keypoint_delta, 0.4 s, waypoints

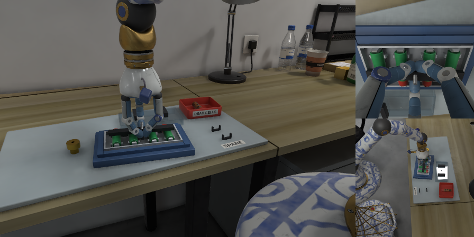R -77 266 521, 0 100 1, -96 0 28, 10, tips 0 -6 147, 6 4 147, -23 13 146. Base. Camera 326, 0 41 91, 100 -1 0

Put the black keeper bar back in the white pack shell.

R500500500511500497489500503t500495500i505502500m495503500 B500500500
